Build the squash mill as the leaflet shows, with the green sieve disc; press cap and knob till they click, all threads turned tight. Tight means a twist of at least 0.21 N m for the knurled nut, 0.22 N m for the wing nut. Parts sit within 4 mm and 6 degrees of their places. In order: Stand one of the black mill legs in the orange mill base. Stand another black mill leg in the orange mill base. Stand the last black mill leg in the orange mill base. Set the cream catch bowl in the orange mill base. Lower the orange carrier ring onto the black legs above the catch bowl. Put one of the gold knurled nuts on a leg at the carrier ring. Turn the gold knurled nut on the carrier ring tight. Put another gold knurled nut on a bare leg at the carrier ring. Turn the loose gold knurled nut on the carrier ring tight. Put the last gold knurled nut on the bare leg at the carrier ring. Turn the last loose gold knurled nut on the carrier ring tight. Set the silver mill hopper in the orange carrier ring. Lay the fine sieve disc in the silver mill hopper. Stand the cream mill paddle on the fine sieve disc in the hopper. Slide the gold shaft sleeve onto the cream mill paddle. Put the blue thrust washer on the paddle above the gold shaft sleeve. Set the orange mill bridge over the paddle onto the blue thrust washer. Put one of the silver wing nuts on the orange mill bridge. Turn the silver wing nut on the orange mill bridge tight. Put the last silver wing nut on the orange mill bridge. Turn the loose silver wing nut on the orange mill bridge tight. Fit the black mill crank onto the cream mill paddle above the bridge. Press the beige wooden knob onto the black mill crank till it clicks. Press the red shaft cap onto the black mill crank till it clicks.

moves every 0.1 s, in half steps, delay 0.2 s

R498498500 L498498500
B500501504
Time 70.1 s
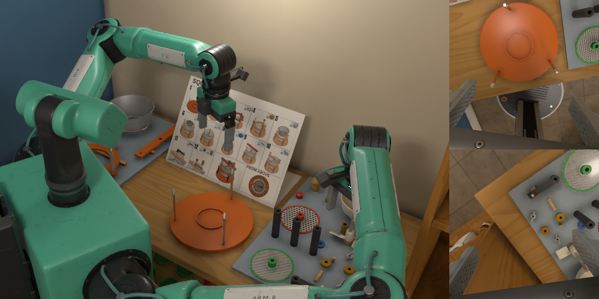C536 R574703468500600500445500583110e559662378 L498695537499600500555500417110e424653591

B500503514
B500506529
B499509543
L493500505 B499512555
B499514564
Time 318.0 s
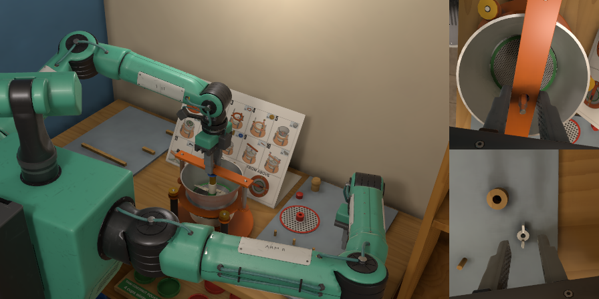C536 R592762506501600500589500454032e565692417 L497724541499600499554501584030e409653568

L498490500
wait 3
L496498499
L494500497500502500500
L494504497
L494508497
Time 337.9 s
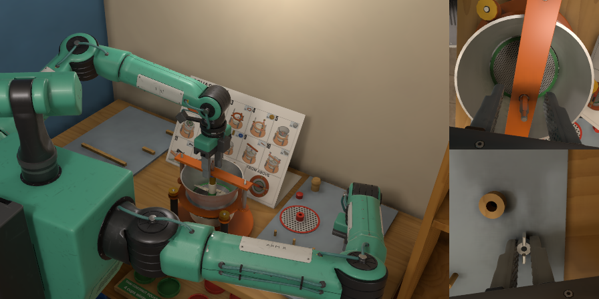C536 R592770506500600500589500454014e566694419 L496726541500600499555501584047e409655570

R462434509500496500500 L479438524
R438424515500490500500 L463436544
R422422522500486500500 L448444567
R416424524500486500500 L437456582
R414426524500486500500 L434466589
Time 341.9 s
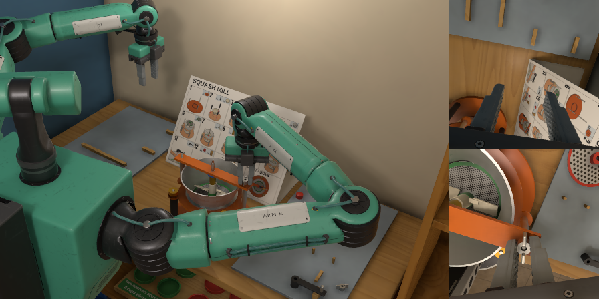C536 R519722527500600501600500495014e567677447 L446697613500600500555500584047e358652586

hold
R498502500500542500500
R498502500500586500500
R498502498500606500500
R498502498500608500500e497490504
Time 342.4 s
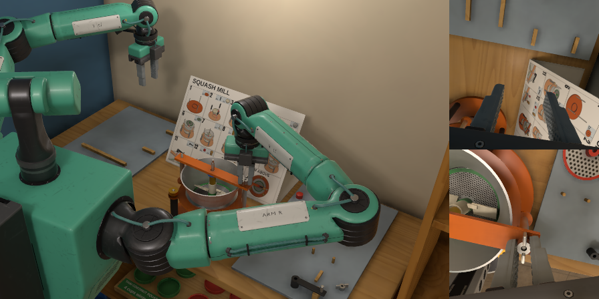C536 R519722527501600501597500476014e567677448 L446697613500600500555500584047e358652586

R498502498500608500500
R498502498500610500500
R498502498500608500500
R498502498500608500500e497490504
R498502498500608500500
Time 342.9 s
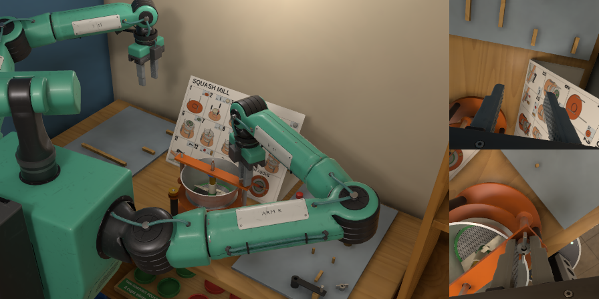C536 R519722527501600501537500407014e567676448 L446697613500600500555500584047e358652586

R498502498500608500500
R499502496500608502500
R499502496500604502529e498492500
R499502496498566500500
R498498498498526500500
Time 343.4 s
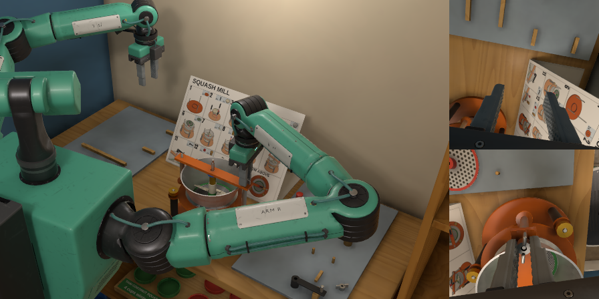C536 R519722527500600500438500421029e566674447 L446697613500600500555500584047e358652586

hold
R498498500500492500500
R498498500500454500500
R496498499500412500500
R496498499500388500500e501504506
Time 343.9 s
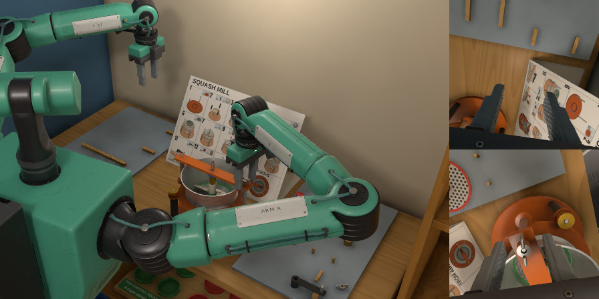C536 R519723527500600499439500421043e566674447 L446697613500600500555500584047e358652586

R496498497502384500500
R498498498502384500500
R498498498500384498500
R498498500500384498500e501504506
R496498499500384500500
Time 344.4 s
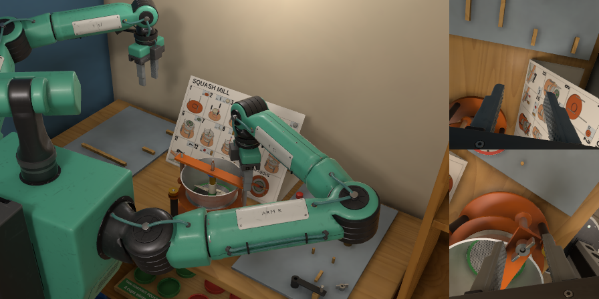C536 R519723526501600500526500403043e567675447 L446697613500600500555500584047e358652586

R498498500500382500500
R498498500500382500500e501508504
R498498500500384500500
R496498499500384500500
R496498497500384500500e502508502
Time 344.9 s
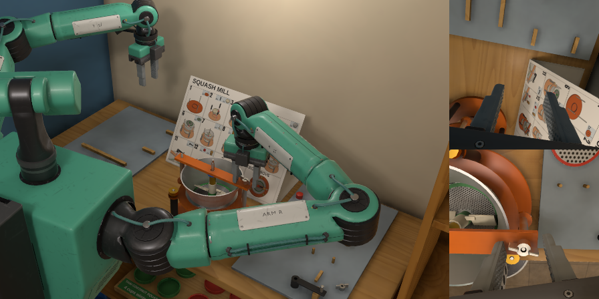C536 R519723527501600500597499474043e567677448 L446697613500600500555500584047e358652586

R498498498500384500500
R498498500502384500500
R498498500500392500500e502504502
R496498497500430500500
R496498499500472500500
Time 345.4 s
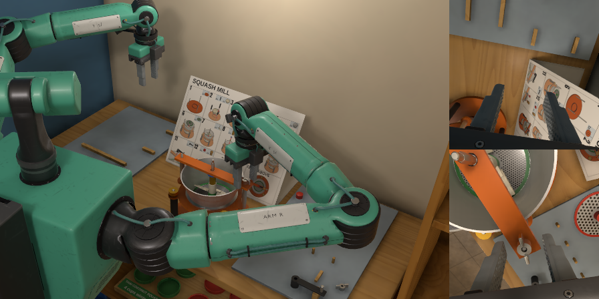C536 R519723527500600501572499570043e567680448 L446697613500600500555500584047e358652586

hold
R498498500500500500460
R498498498500500500460
R498498498500500500460
R496498497500502500480
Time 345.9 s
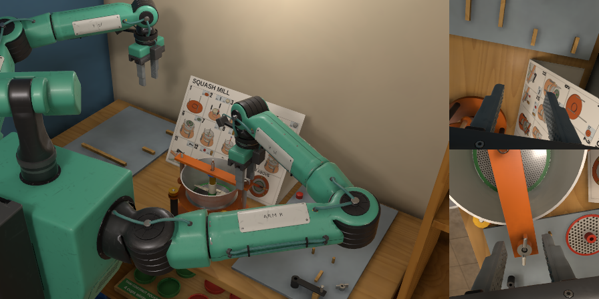C536 R519723527500600501555499583020e567680448 L446697613500600500555500584047e358652586

R496498497
R496498497500500500500
R496498497500506500500
R496498497500546500500
R496498497500590500500
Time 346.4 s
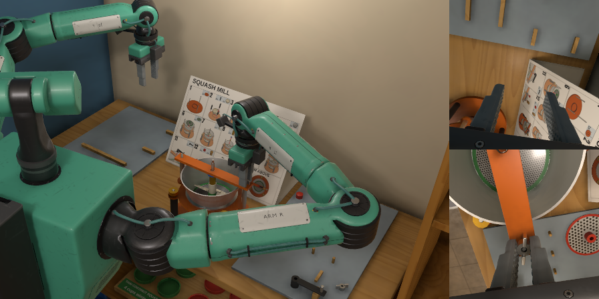C536 R519723527500600501556499583014e567680448 L446697613500600500555500584047e358652586

R496498497500612500500e497488504
R496498497500616500500
R496498497500616500500
R498498498500618500500
R498498498500618500500e497490506
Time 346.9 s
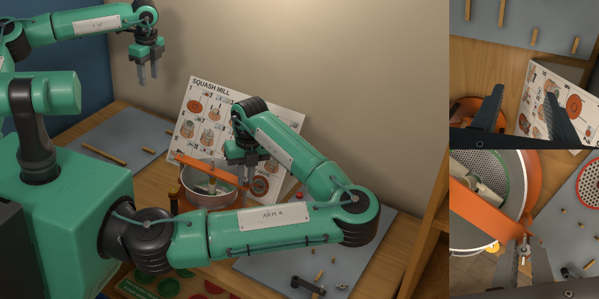C536 R519723527501600501600499506014e567678448 L446697613500600500555500584047e358652586

R498498498500618500500
R498498498500618500500
R498498498500616500500
R498498498500616500500e497488504
R498498498500616500500
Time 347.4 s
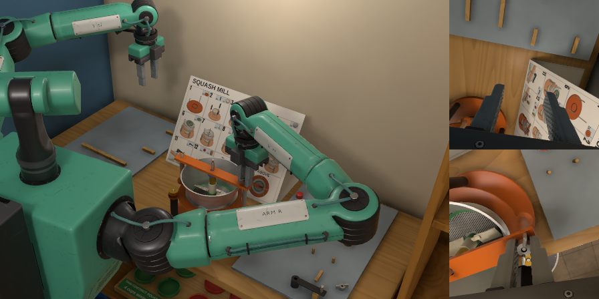C536 R519723527501600500562500422014e567677448 L446697613500600500555500584047e358652586

R498498498500616500500
R498496498500614500500
R498496498500618500500e497488504
R499496496500610500500
R499496496500572500500
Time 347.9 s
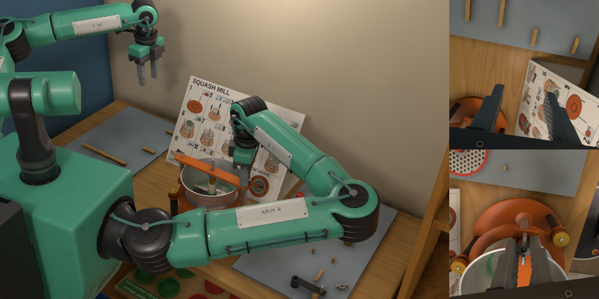C536 R519723527501600500455500410014e566674448 L446697613500600500555500584047e358652585

hold
hold
hold
R498498498500500500500
hold
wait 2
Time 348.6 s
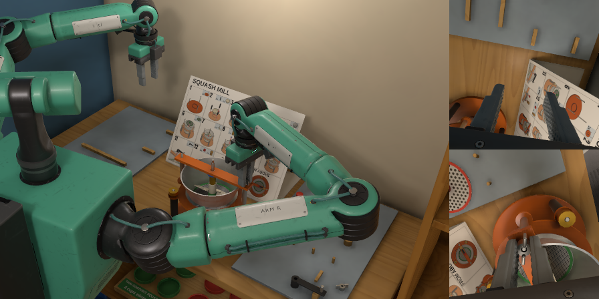C536 R519723527501600500429500429014e566673447 L446697613500600500555500584047e358652585

R498498498500500500500
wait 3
R498498498500498500529
hold
hold
R496498499500500500500
R496498499500490500500
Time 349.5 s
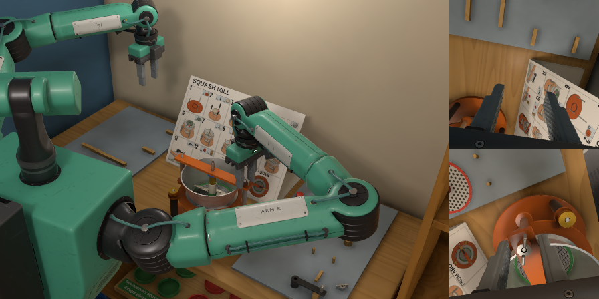C536 R519723527501600500429500429043e566674447 L446697613500600500555500584047e358652585

R498498498500452500500
R498496498500412500500
R498496498500394500500
R496498497500390500500e499500506
R496498499500390500500
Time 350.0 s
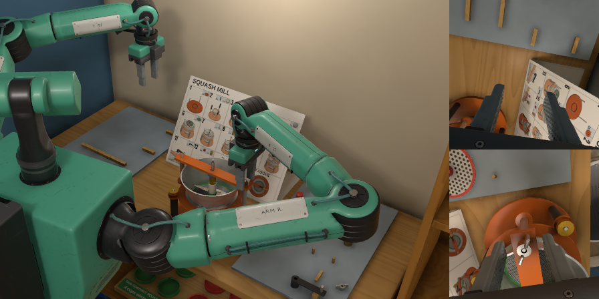C536 R519723527500600500464500407043e566675447 L446697613500600500555500584047e358652585

R496498499500390498500
R498498500500390498500
R498498498500390500500
R498498498500392500500e502506500
R498498498500392500500
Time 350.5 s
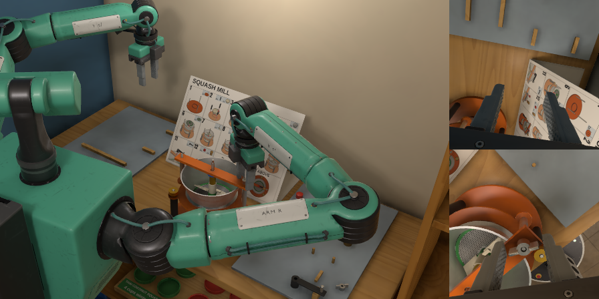C536 R519723527501600500549499413043e567676448 L446697613500600500555500584047e358652585

R496498499500390500500
R498498500500390500500e502506502
R498498500502392500500
R498498500500392500500
R496498497500390500500
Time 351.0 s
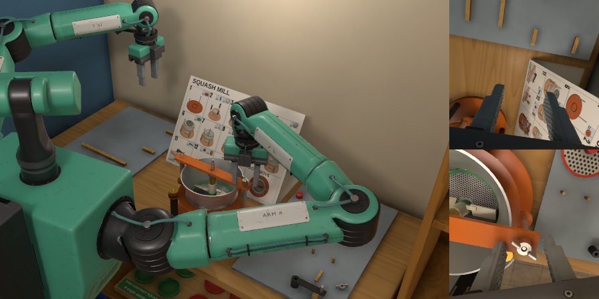C536 R519722527501600500600499501043e567678448 L446697613500600500555500584047e358652586

R496498499500390500500e502504502
R496498499500392500500
R498498500500392500500
R498498498500392500500
R498498498500390500500e499502506
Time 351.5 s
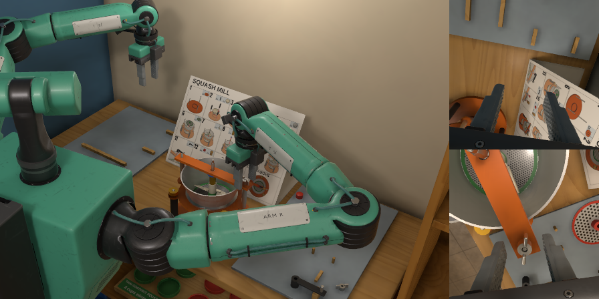C536 R519723527500600501563499578043e567680448 L446697613500600500555500584047e358652586

R496498497500390500500
R496498499500390500500
R496498499500392500500
R498498500500392500500e501504504
R498498498500390500500
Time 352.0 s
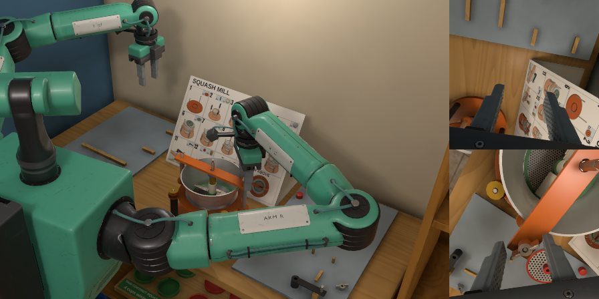C536 R519723526500600500471500596043e567682449 L446697613500600500555500584047e358652585

R498498498500390500500
R496498497500392500500e501506504
R496498499500392500500
R496498499500392500500
R498498500500400500500e501504504
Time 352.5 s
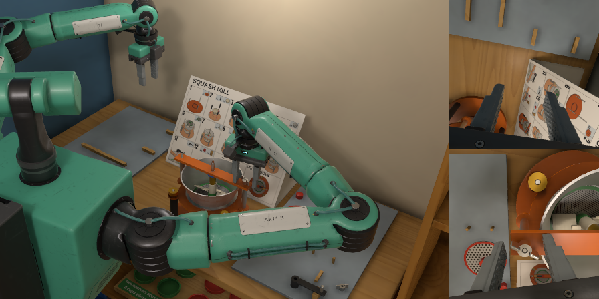C536 R519723526500600500405500530043e567683449 L446697613500600500555500584047e358652585

R498498500502440498500
R498496500502476498500
R496498497500496500500
R498498498500500500460
R498498500500500500460
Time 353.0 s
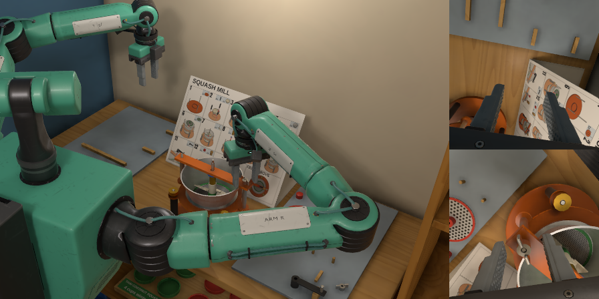C536 R519722527500600500407500464043e568684449 L446697613500600500555500584047e358652586

R498498500500500500469
R496498499
hold
hold
R496498499500548500500
R496498499500594500500
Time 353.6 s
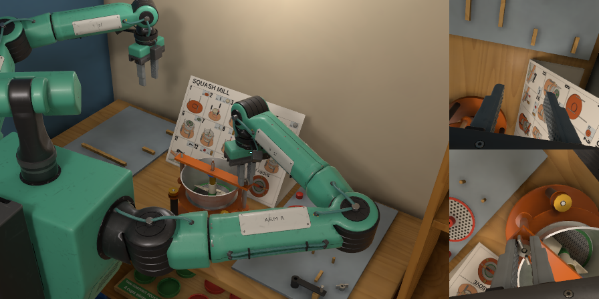C536 R519723526500600500407500464014e568684449 L446697613500600500555500584047e358652586

R496498499500616500500e500494500
R496498499500616500500
R498498500500616500500
R498498500500616500500e500494500
R498498500500616500500
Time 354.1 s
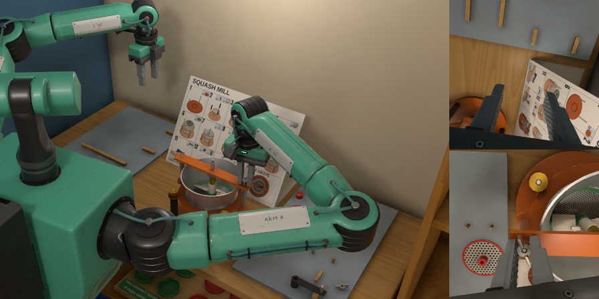C536 R519723527500600500416500555014e567683449 L446697613500600500555500584047e358652585

R498498500500616500500
R498498498500618500500e498488502
R498498498500616500500
R498498498500616500500
R498498498500618500500
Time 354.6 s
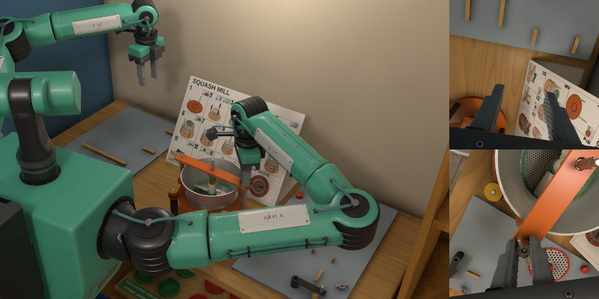C536 R519723527500600500494500600014e567681449 L446697613500600500555500584047e358652585

R498498498500618500500e500492498
R499498496500616500500
R499498496500616500500
R499498496500618500500
R499498496500618500500e497490504
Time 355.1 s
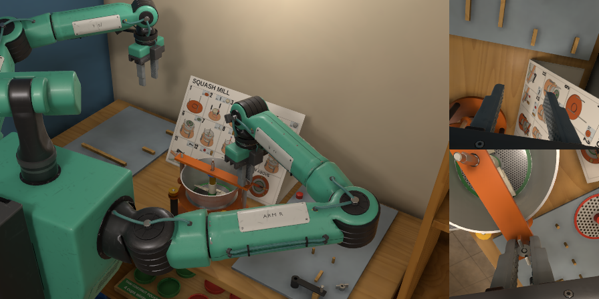C536 R519723527500600501589499546014e567679448 L446697613500600500555500584047e358652586

R499498496500618500500
R497496495498616500500
R497496495498616500500e499490504
R496496497500616500500
R498496498500616500500
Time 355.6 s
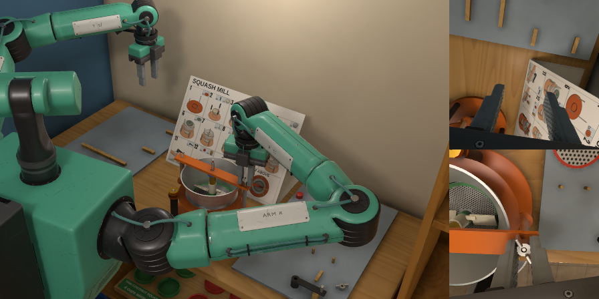C536 R519723527501600501590500456014e567678448 L446697613500600500555500584047e358652585

R498496498500616500500e497488504
R498496498500616500500
R498496498500618500500
R498496498500618500500
R498496498500618500500e497490506
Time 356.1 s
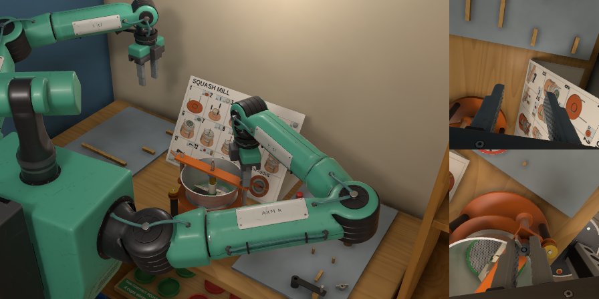C536 R519723527501600500508500400014e566675447 L446697613500600500555500584047e358652585

R498496498500610500529
R496496497500572500500
hold
R498498498500504500500
R498498500500492500500
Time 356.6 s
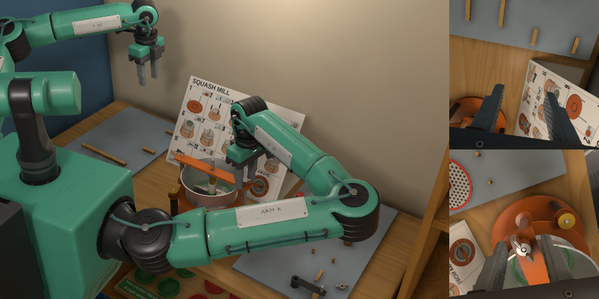C536 R519722526501600500431501428043e566674447 L446697613500600500555500584047e358652586

R498498500500454500500
R496498499500412500500e501504504
R498498498500390500500
R498498498500386500500
R498498498500384500500e499502506
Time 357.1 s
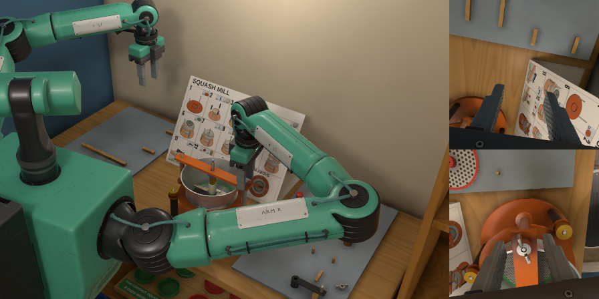C536 R519722527500600500475500403043e566675447 L446697613500600500555500584047e358652586

R496498499500384498500
R496498499500384498500
R496498499500384500500
R498498500500386500500
R498498500500386500500e502504502
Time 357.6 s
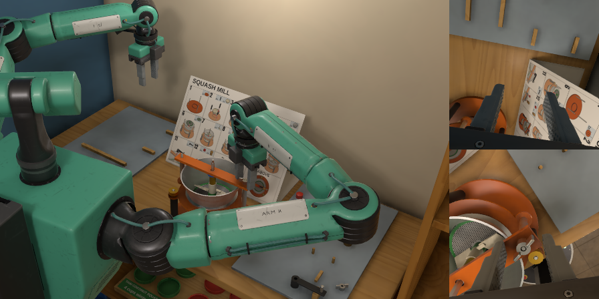C536 R519723527501600500562499422043e567676448 L446697613500600500555500584047e358652585

R498498498500386500500
R498498498500384500500
R496498499500384500500
R496498499500386500500e501506504
R498498500502386500500
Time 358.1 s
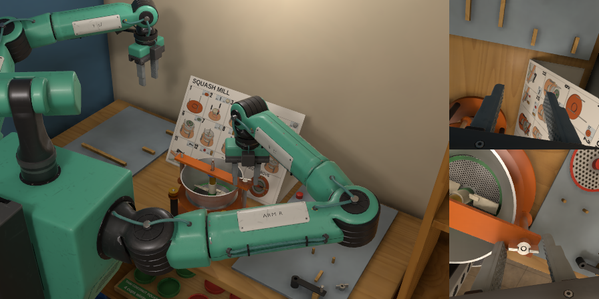C536 R519723526501600500599499513043e567678448 L446697613500600500555500584047e358652586

R498498498500384500500
R496498497500386500500e502506502
R496498499500392500500
R498498500500430500500
R498498500500472500500
